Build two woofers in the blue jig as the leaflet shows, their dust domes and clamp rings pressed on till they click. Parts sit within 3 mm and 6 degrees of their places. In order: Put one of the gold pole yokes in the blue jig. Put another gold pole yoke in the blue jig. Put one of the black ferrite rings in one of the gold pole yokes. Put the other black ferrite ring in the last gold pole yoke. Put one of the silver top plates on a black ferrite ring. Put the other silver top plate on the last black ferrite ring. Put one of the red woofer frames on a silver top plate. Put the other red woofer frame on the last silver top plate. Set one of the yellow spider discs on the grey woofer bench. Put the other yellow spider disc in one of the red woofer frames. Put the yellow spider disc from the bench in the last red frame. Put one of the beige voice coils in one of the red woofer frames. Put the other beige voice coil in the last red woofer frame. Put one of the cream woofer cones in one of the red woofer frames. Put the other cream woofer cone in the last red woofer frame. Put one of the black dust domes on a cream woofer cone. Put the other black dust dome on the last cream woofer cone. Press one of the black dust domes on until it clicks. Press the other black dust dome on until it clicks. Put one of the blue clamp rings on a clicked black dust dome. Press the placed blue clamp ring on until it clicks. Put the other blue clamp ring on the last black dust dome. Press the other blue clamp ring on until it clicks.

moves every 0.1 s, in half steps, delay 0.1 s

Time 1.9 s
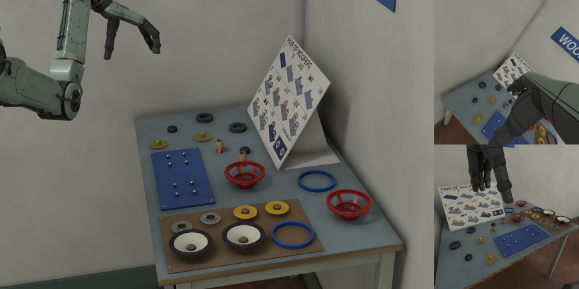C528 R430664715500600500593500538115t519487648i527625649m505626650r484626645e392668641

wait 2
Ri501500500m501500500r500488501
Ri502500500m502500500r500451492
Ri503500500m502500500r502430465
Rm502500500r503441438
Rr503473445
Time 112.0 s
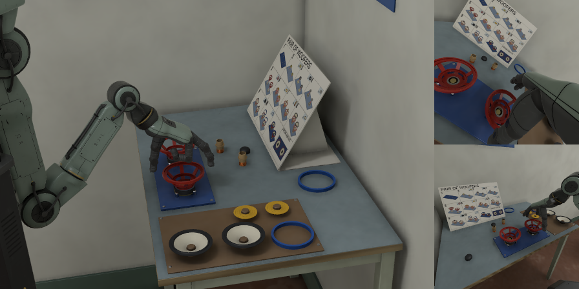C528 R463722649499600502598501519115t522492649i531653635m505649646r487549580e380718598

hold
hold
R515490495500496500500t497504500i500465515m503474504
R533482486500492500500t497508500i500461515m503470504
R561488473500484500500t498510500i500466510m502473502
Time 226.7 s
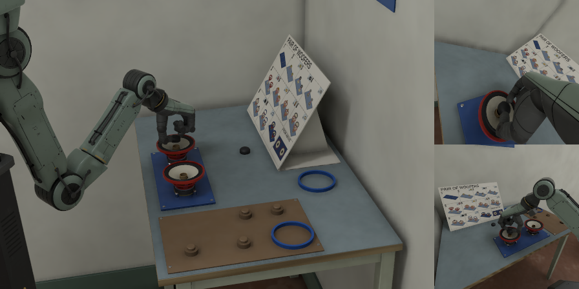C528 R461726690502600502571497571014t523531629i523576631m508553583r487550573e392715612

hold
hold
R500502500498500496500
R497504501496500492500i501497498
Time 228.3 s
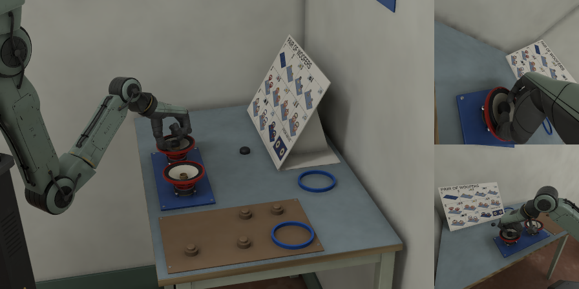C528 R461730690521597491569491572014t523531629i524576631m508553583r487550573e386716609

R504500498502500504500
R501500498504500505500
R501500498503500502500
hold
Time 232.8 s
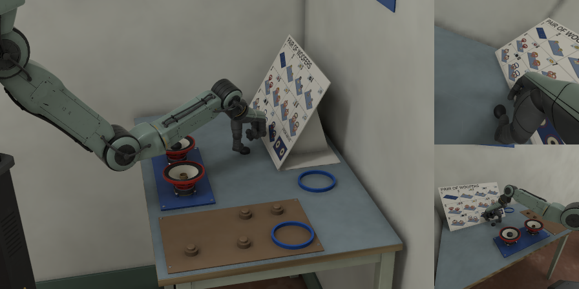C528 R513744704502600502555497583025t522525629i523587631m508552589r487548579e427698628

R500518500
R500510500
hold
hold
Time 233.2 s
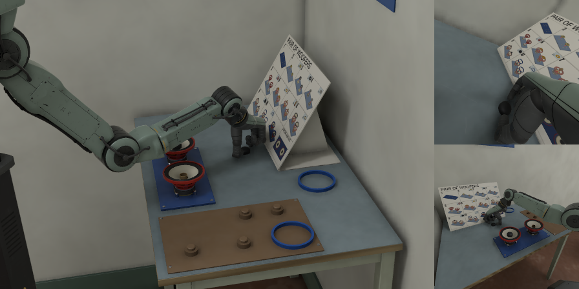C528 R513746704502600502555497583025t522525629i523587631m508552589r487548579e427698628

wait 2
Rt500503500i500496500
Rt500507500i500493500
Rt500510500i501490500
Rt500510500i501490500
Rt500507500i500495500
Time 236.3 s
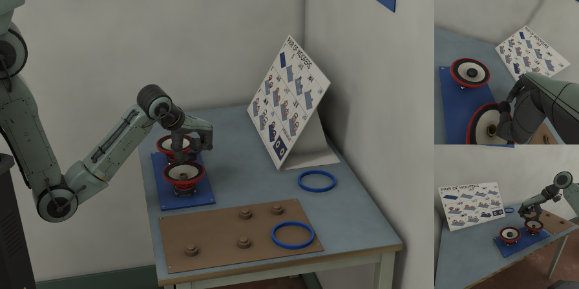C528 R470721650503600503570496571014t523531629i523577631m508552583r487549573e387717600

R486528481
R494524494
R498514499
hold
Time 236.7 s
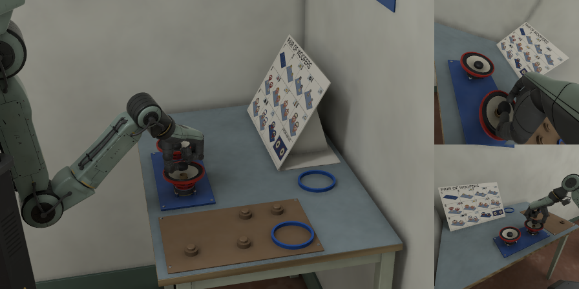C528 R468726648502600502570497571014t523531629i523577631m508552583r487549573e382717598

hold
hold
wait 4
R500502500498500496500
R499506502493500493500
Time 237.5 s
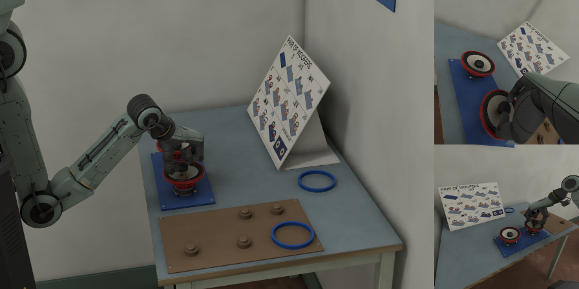C528 R468727648503600501570497571014t523531629i523577631m508552583r487549573e382717598

R498508503491500492500
R501506503491500492500
R499506502491500492500
R499508502491500492500
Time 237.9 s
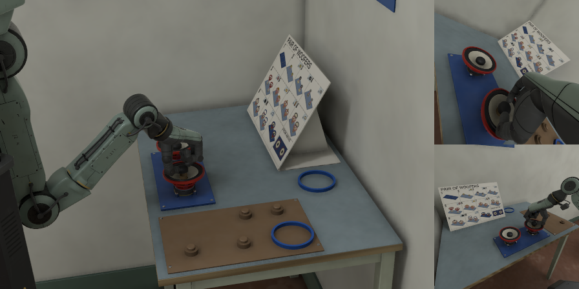C528 R468728648508600495570498571014t523531629i523577631m508552583r487549573e379718597

R498508503491500492500
R499506502493500493500
R499506502
R500508500
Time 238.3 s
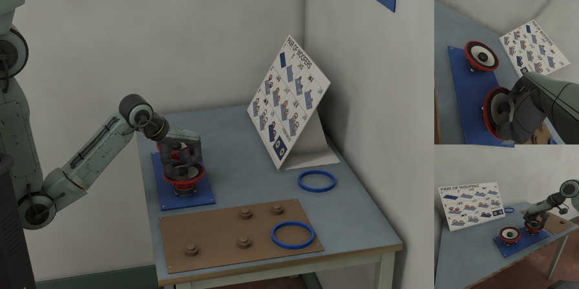C528 R468729648514598489570498571014t523531629i523577631m508552583r487549573e377718596

hold
R502502497
R502500497502500504500
R501500498504500505500
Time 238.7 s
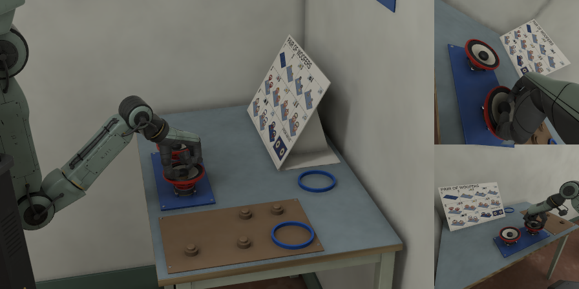C528 R468730648513599490570499571014t523531629i523577631m508552583r487549573e377718596

hold
R500500500502500501500
hold
hold
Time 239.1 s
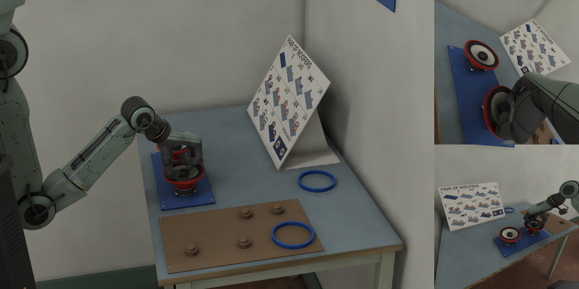C528 R469730648511599491570498571014t523531629i523577631m508552583r487549573e378718596

hold
Ri500499500
Rt499500500i500499500
Rt500499500i500501500
hold
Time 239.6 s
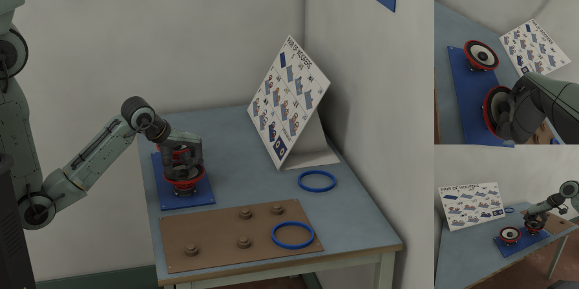C528 R469730648511599491570498571014t522531629i523576631m508552583r487549573e378718596

Rt500497500i499504500m500500501r500500501
Ri499505500m500500504r500499504
Rt500499500m500500505r500499505
Rt500501500m500500504
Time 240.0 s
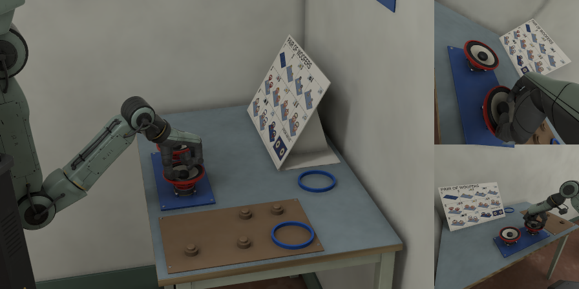C528 R469730648511599491570498571019t522528629i523581631m508552585r487549575e378718596

hold
Rr500500501
Rm500500501
Rr500500501
Rm500500501r500500501
R500488500m500500501
R500468500
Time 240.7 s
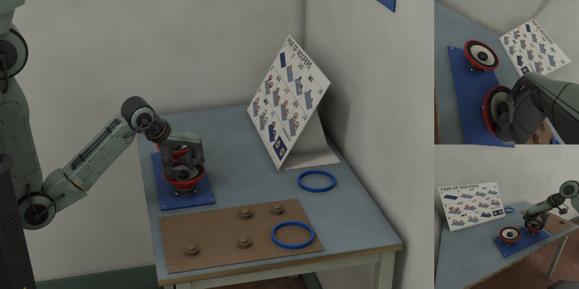C528 R468730648511599491570498571019t522530629i523582631m508552589r487548579e378718596

R500454500
R500450500
R500462500
R500482500
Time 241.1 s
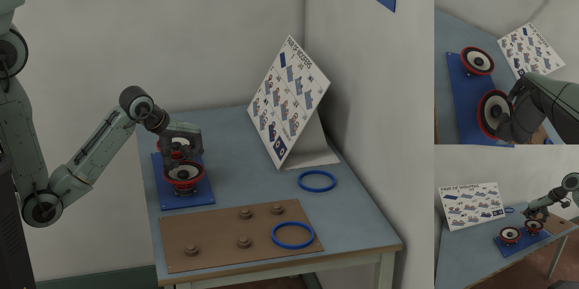C528 R469720648512599491570498571019t522530629i523582631m508552589r487548579e384717599

hold
hold
hold
Rt504503501i500504502m500500501
Rt530518503i499521509m499499518r500499508
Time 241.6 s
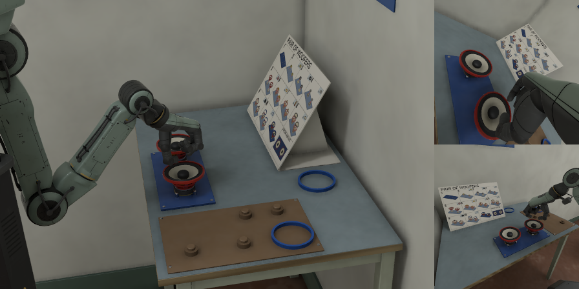C528 R469719648511599491570498571018t525531630i522585633m508552591r487548580e384717599

Rt552540494i501551508m497535554r498510539
Rt553560477i505572491m497597552r494559563
Rt526568463i509565475m499621515r492611537
Rt493558464i510531482m501589482r493608498
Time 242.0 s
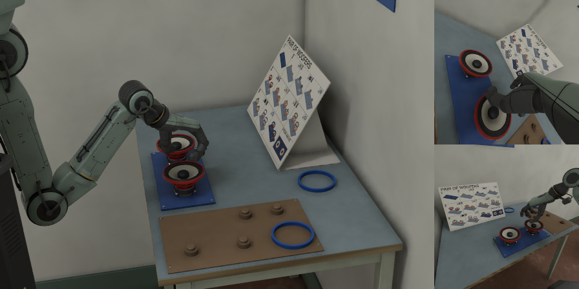C528 R469719648511599491570498571041t586590611i527659628m505641649r481606645e384717599

Rt485535476i508511490
Rt493512490i503498503m500507494r499519486
Rt498492506i494474521m499474515r501493505
Rt493473516i489434534m499417517r503446522
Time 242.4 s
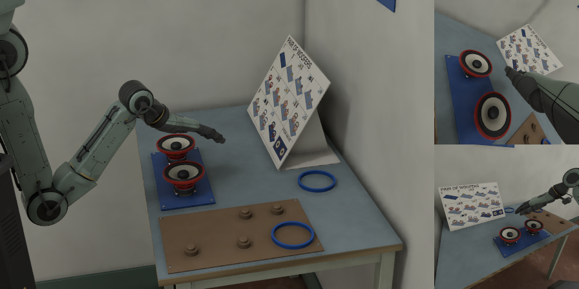C528 R469719648511599491570498571019t572618594i529653635m505659641r478661628e384717599

Rt479457516i490406525m501386477r507396499
Rt465448503i497420507m503411446r508398454
Rt466457494m502462448r505441442
Rt478474493i501485497m501493476
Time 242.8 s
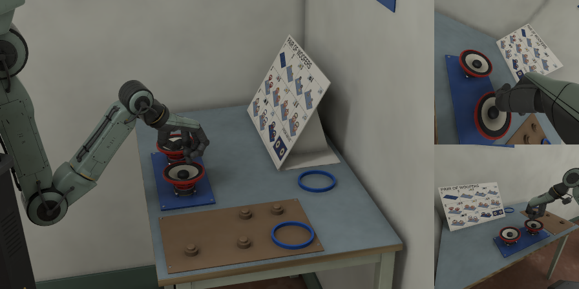C528 R468719648511599491570498571000t541566602i523560650m507553598r486549595e384717599

Rt489489496i500498499m501499492r501498489
Rt489494495i499504500r500500493
R500502500502504504500t494497497i500499499
R500506500506508509500t497498498i500497499
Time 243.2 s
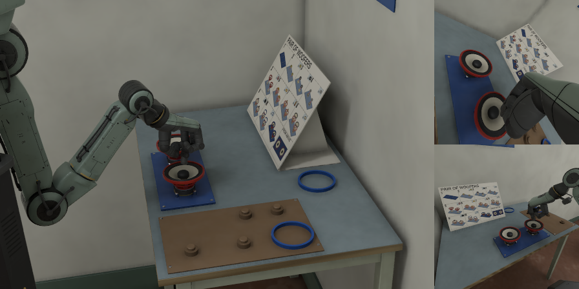C528 R468720648510599492571499570000t529554598i523558648m508552590r487548581e385717600

R501510498511512512500t498499498i500498500
R499514497513514513500t499500498i500497500
R498514499509510511500
R498514499i500501501
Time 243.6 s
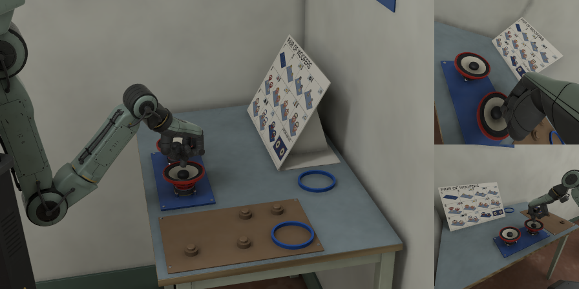C528 R468723648500600500577500564000t527553596i523556649m508552590r487548580e384717599

R500514500502502501500
R500512500
R500508500
hold
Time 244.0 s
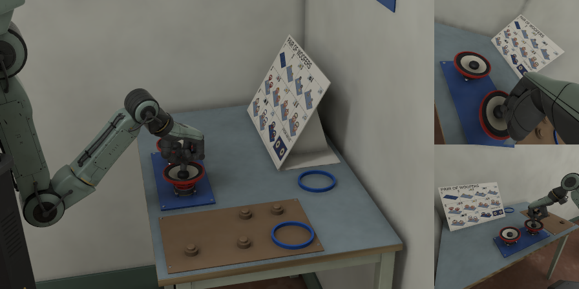C528 R468725648500600500577500563000t527553596i523557649m508552590r487548580e383717598

Ri499501501
R500504500
Ri500501500
hold
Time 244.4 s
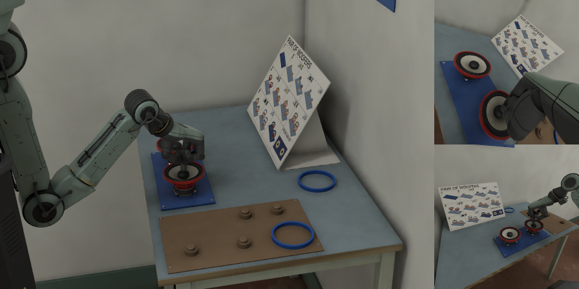C528 R468725648500600500577500563000t527553596i523557649m508552590r487548580e383717598

hold
R498508499i499502501
R498516499i499503501
R498522499
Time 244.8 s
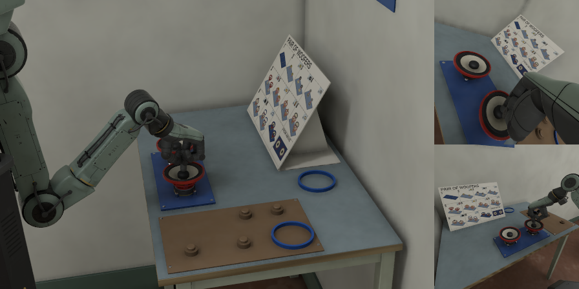C528 R468725648501600501577499563000t527552597i523557649m508552590r487548580e382717598

R498528499
R498532499
R497538498
hold
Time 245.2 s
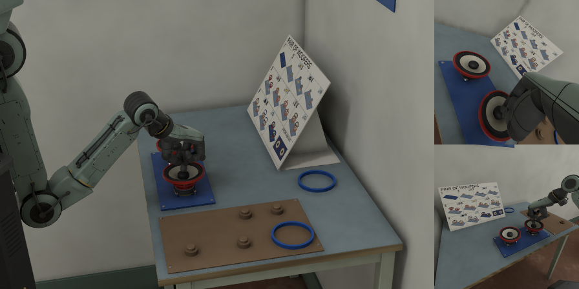C528 R469725648502600502577497563000t527552597i524555648m508552590r487548580e382717598

Ri499506502
hold
Ri499507502
R494538498
Ri498508502
R497534498
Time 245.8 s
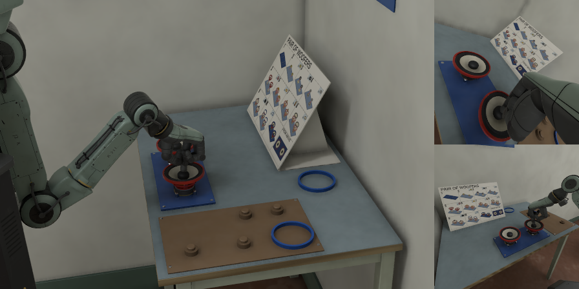C528 R468726648502600502577497563000t527552597i524555648m508552590r487548580e381717598

R497518498
R496496502i498508503
R496464517i498509503
R494440534i499504501
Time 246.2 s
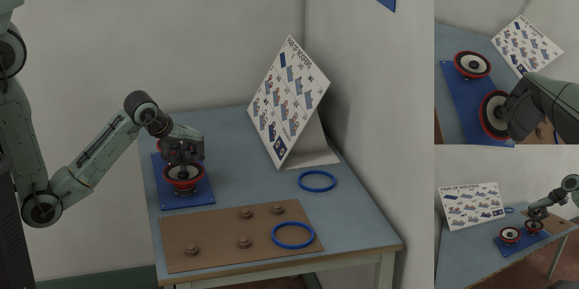C528 R468724648500600500577500563000t527553596i523561650m508552590r487548580e385717599

R487454563i501496499
R484486590
R483504602i500498499
R482506603
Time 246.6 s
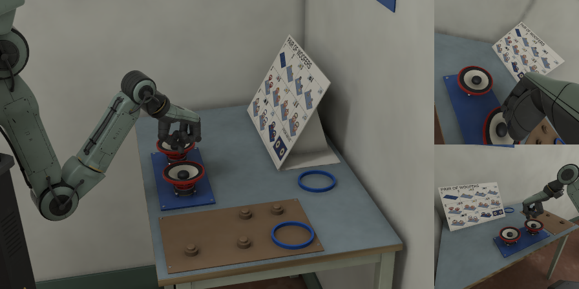C528 R465717664500600500577500563000t527553596i523559649m508552590r487548580e392716606

R480504602i500499500
R482508596i500499500
R488520573
R492528548i500499500
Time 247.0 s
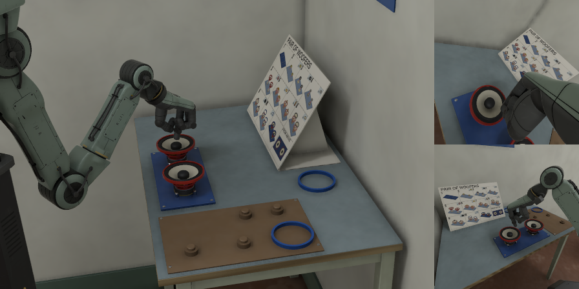C528 R461719685500600499577501563000t527553596i523558649m508552590r487548580e394714615

R496526521
R498520503
R499516497
R501514498i500501500
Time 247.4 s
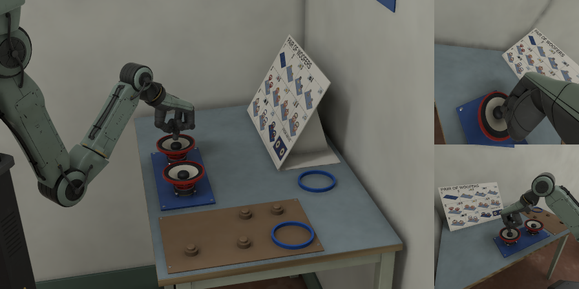C528 R460724690500600500577500563000t527553596i523557649m508552590r487548580e393715614

hold
hold
Ri499502501
Ri499503501
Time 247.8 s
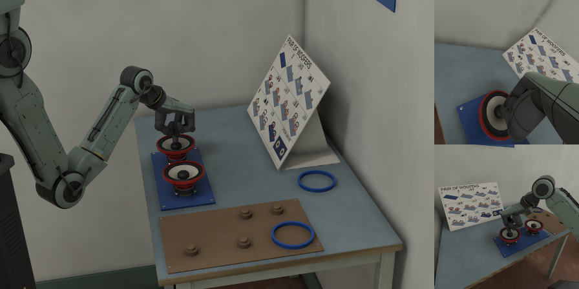C528 R460725690500600500577500563000t527552597i523556649m508552590r487548580e392715613

hold
hold
R500514500
R500524500
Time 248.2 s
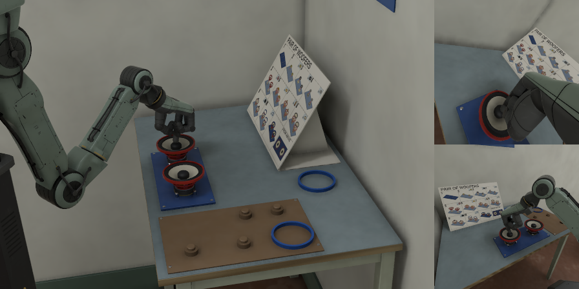C528 R461725690501600501577499563000t527553596i523556649m508552590r487548580e392715613

R498532499
R498538496
R497538498
Ri499506502
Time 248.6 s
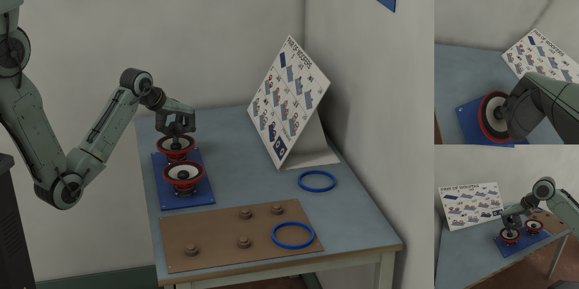C528 R461725690501600503577497563000t527553596i524554648m508552590r487548580e392715612

Ri499507502
hold
Ri499506502
hold
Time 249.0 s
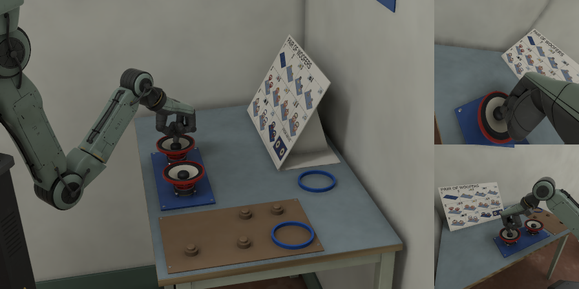C528 R461725690501600503578497563000t527553596i524554647m508552590r487548580e392715612

R493534496i499507503
R493516496
R496494495
R513466492494502501500i499508502
R531442482497508501500i499503501
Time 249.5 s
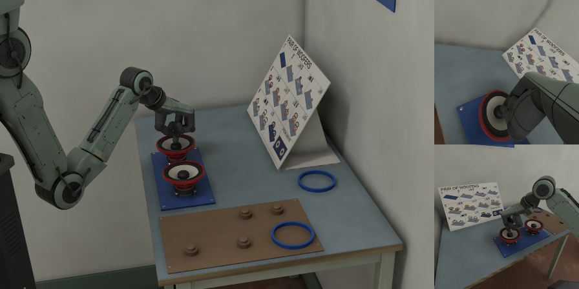C528 R462722689500600500578500563000t527553596i523561650m508552590r487548580e394715615

R556458465500518500500i500498499
R580490455500526500500i501496499
R591506450500528500500i501496499
R595508447498528499500
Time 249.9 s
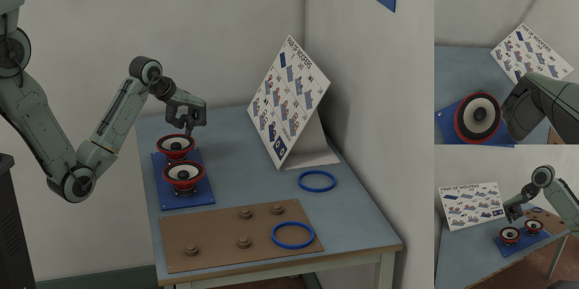C528 R475717681500600500586500551000t527553596i523559649m508552590r487548580e402712617

R596510449498530499500
R597510451498530499500
R596510456499530497500
R599510460499526497500
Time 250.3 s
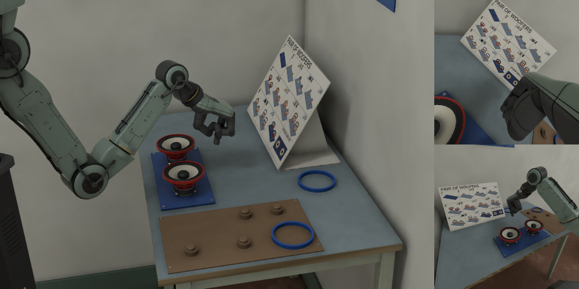C528 R496719670499600500595501531000t527553596i523558649m508552590r487548580e411709618

R601510463
R604510466499498497500
R604510470499488497500
R605508476501484498500
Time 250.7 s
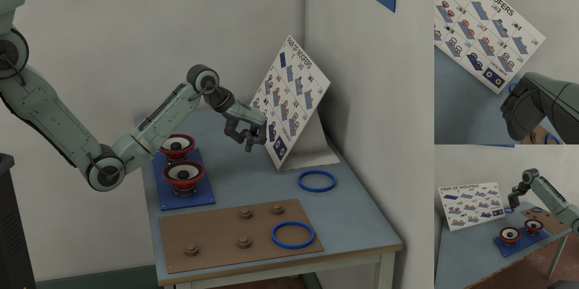C528 R521722662499600499596501526000t527553596i523558649m508552590r487548580e424703618

R606508481501482498500
R606508484501482496500
R601508488501484496500
R594508488501486498500
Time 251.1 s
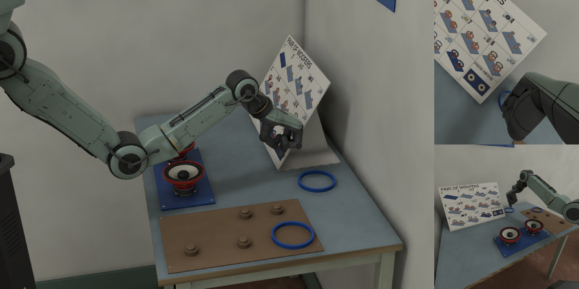C528 R544724658499600499592501538000t527553596i523558649m508552590r487548580e441692617

R584514489501486498500
R572524490502488497500
R549536494501492496500
R523548498501496496500
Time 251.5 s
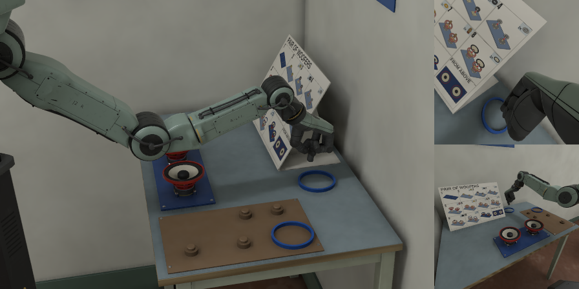C528 R559728655498600500589502546000t527553596i523558649m508552590r487548580e453680616

R505546503
R498532503
R498516503
hold
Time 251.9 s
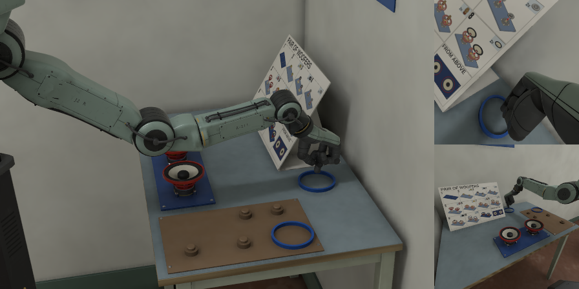C528 R560736655500600500588500547000t527553596i523558649m508552590r487548580e453681616

hold
hold
Rt500500503i499503501
R500500500t499498519i497520504
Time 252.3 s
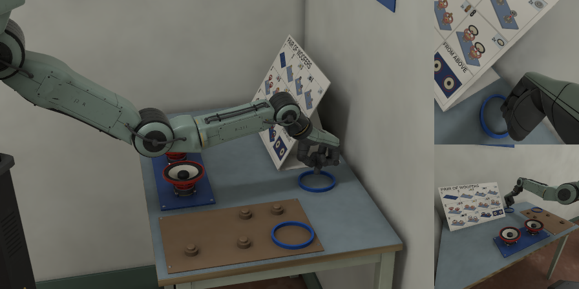C528 R560737656500600500588500547000t527553597i523559649m508552590r487548580e453681616

Rt496479544i496543504
Rt493446548i497556500
Rt494441530i499546496
Rt497456507i500529494
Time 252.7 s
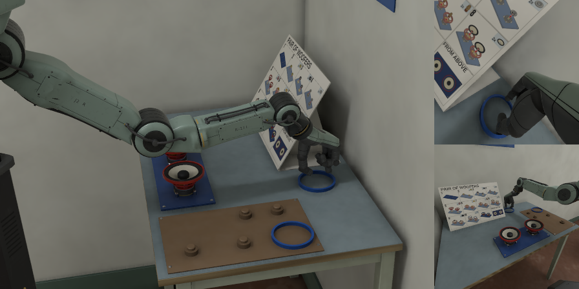C528 R560737656500600500588500547056t520507650i519612652m508552590r487548580e453681616

Rt499481497
Rt500492498
Rt500497499
hold
